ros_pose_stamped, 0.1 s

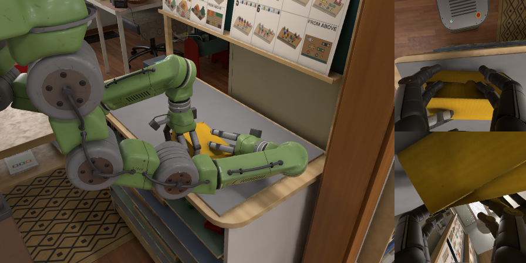R 522 -136 97, 5 96 -28, -86 18 48, 68, tips 18 -40 147, 18 44 146, -18 43 147, -18 -42 147. L 397 -89 90, -1 0 -100, 21 98 0, 70, tips 18 43 147, 18 -43 146, -18 -43 147, -18 42 146. Base. Camera -107 -735 718, 54 62 -56, 74 -67 -2
right_pose: {position: {x: 0.5225, y: -0.1359, z: 0.0967}, orientation: {x: -0.384, y: 0.701, z: 0.513, w: 0.314}}
right_gripper: {position: 0.0679}
right_thumb: {thumb_x: 0.0185, thumb_y: -0.0400, thumb_z: 0.1466}
right_index: {index_x: 0.0184, index_y: 0.0440, index_z: 0.1462}
right_middle: {middle_x: -0.0184, middle_y: 0.0431, middle_z: 0.1467}
right_ring: {ring_x: -0.0184, ring_y: -0.0425, ring_z: 0.1467}
left_pose: {position: {x: 0.3975, y: -0.0886, z: 0.0902}, orientation: {x: -0.104, y: -0.995, z: 0.000, w: 0.003}}
left_gripper: {position: 0.0702}
left_thumb: {thumb_x: 0.0182, thumb_y: 0.0429, thumb_z: 0.1467}
left_index: {index_x: 0.0184, index_y: -0.0433, index_z: 0.1465}
left_middle: {middle_x: -0.0184, middle_y: -0.0428, middle_z: 0.1468}
left_ring: {ring_x: -0.0184, ring_y: 0.0416, ring_z: 0.1462}
base: {forward: 0.0000, left: 0.0000, turn_left: 0.000}

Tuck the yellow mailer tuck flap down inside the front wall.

right_pose: {position: {x: 0.5175, y: -0.1350, z: 0.0902}, orientation: {x: -0.424, y: 0.695, z: 0.474, w: 0.335}}
right_gripper: {position: 0.0667}
right_thumb: {thumb_x: 0.0185, thumb_y: -0.0426, thumb_z: 0.1466}
right_index: {index_x: 0.0184, index_y: 0.0403, index_z: 0.1463}
right_middle: {middle_x: -0.0184, middle_y: 0.0427, middle_z: 0.1467}
right_ring: {ring_x: -0.0184, ring_y: -0.0433, ring_z: 0.1464}
left_pose: {position: {x: 0.3885, y: -0.0865, z: 0.0976}, orientation: {x: -0.102, y: -0.995, z: 0.001, w: 0.001}}
left_gripper: {position: 0.0697}
left_thumb: {thumb_x: 0.0179, thumb_y: 0.0434, thumb_z: 0.1466}
left_index: {index_x: 0.0184, index_y: -0.0437, index_z: 0.1464}
left_middle: {middle_x: -0.0184, middle_y: -0.0431, middle_z: 0.1466}
left_ring: {ring_x: -0.0184, ring_y: 0.0420, ring_z: 0.1465}
